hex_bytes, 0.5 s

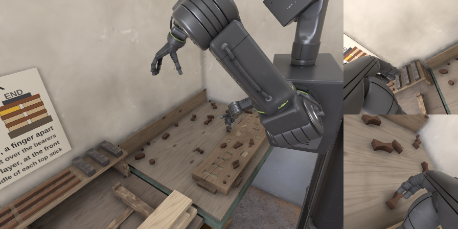R 285 744 1139, 0 100 1, -1 -1 100, 64, tips 13 1 104, 20 77 105, 5 78 105, -8 34 56, -18 33 50. L -40 229 766, 0 100 0, 91 0 -42, 81, tips 13 10 103, 18 -89 104, 3 -90 105, -11 -90 102, -24 -88 86. Base. Camera 837, -5 47 88, 99 11 0

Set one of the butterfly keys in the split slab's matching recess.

7AAA2C97881F7FF9E134F800800800800800800800800800800800800800800800800800800800800800000800800800800800800800800800800800800800800800800800800
